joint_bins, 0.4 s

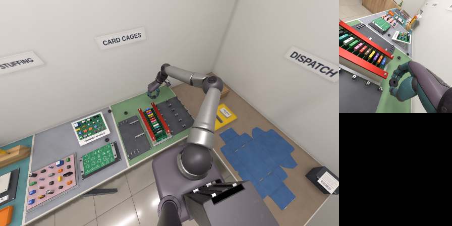R joints 39 80 71 67 -35 67 -81, 621 31 140, 0 0 -100, -5 100 0, 21, tips 15 29 124, 24 66 125, 6 65 125, -10 42 56, -22 42 51. Torso joints 807. Base. Camera 10 128 824, 52 -19 -84, -34 -94 0

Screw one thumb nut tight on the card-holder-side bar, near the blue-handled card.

123 132 126 131 126 132 116 17 128 128 128 128 128 128 128 128 128 128 128 128 128 128 128 128 128 128 128
